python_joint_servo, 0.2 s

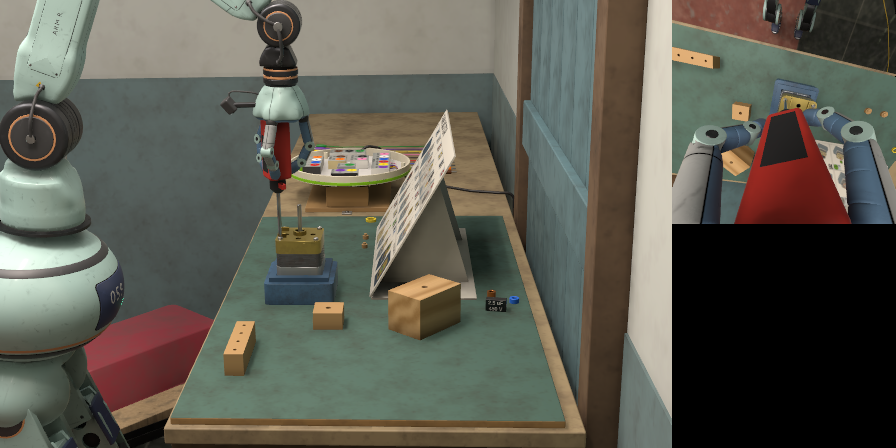R joints -3 8 115 1 54 -69, 397 25 257, -3 1 -100, 31 95 0, 38, tips 0 -27 144, 34 11 146, -10 16 144. Torso joints 306. Base. Camera 614 -1718 693, -7 95 -29, 100 6 -2
arm.servo_j([-0.053, 0.137, 1.999, 0.012, 0.937, -1.207])
arm.gripper.move(0.038)
arm.move_thumb(0.000, -0.027, 0.144)
arm.move_index(0.034, 0.011, 0.146)
arm.move_middle(-0.010, 0.016, 0.144)
torso.move(0.306)
base.move(0.000, 0.000, 0.000)

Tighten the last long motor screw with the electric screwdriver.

arm.servo_j([-0.054, 0.145, 2.004, 0.011, 0.929, -1.206])
arm.gripper.move(0.023)
arm.move_thumb(0.000, 0.012, 0.120)
arm.move_index(-0.023, -0.011, 0.101)
arm.move_middle(0.022, -0.015, 0.104)
